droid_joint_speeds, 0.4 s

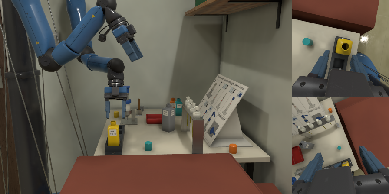R joints -5 11 126 0 -107 0, 540 -175 396, 50 5 -87, 9 -100 0, 94. L joints -39 10 80 16 -68 -36, 436 -145 144, 13 -43 -89, -95 -30 0, 55. Torso joints 845. Base. Camera 829 -1162 466, -24 95 -22, 97 25 -1

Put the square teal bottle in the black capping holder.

[0.00, 0.00, 0.00, 0.00, 0.00, 0.00, 0.00, 0.40, -0.30, 0.59, -0.11, -0.21, 0.30, 0.31, 0.000, 0.000, 0.000, 0.000]
